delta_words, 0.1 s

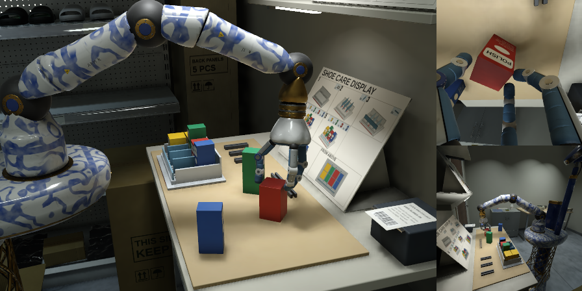R 137 433 901, -9 98 -18, 90 0 -44, 48, tips 0 -66 146, 13 7 147, -13 8 147. Base. Camera 1388, -1 35 94, 100 4 0

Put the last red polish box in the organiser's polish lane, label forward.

R left 3 down 2 away 2 tipaway 0t500500500i500500500m500500500 B500500500
